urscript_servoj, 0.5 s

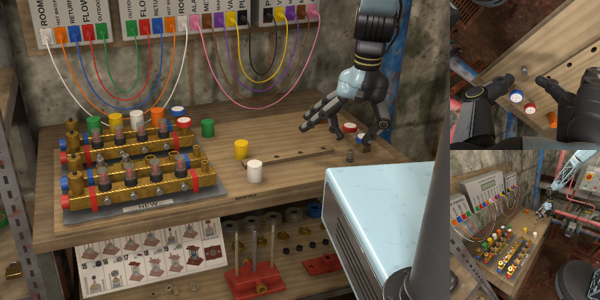R joints -6 45 -10 108 22 28 -83, 700 -2 88, 2 5 -100, 46 89 6, 42, tips 0 -34 176, 30 119 162, 0 32 178, -30 124 157. Torso joints 588. Camera -327 396 630, 88 -7 -48, -9 -100 -2
servoj([-0.1129, 0.7868, -0.1780, 1.8826, 0.3886, 0.4869, -1.4492])
rq_move(185)
set_thumb([0.000, -0.034, 0.176])
set_index([0.030, 0.119, 0.162])
set_middle([0.000, 0.032, 0.178])
set_ring([-0.030, 0.124, 0.157])
set_torso([0.588])

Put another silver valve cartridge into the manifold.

servoj([-0.1144, 0.8077, -0.1747, 1.8780, 0.3906, 0.4659, -1.4427])
rq_move(200)
set_thumb([0.000, -0.029, 0.176])
set_index([0.030, 0.124, 0.156])
set_middle([0.000, 0.027, 0.178])
set_ring([-0.030, 0.124, 0.158])
